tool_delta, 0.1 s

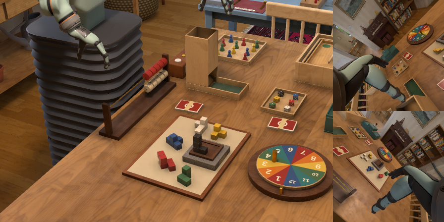R -253 735 1458, 0 100 0, 90 0 -44, 81, tips 13 -10 103, 18 89 104, 3 90 105. L 129 702 1728, 0 100 0, -90 0 44, 81, tips 13 10 103, 18 -89 104, 3 -89 105. Base. Camera 1038, -2 53 85, 100 5 0

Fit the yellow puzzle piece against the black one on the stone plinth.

R501499500500500500500 L500501500500500500500 B492480529
